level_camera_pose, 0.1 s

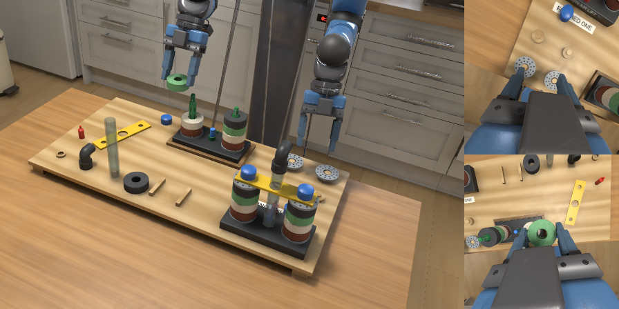R -90 533 1004, -16 91 -39, -93 -1 35, 57. L 257 617 885, -6 93 -37, -99 0 15, 68. Base. Camera 741, 5 60 80, 100 -8 0
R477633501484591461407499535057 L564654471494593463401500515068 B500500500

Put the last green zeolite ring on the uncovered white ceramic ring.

R486632498489591460404500527049 L572660467497593464400500508068
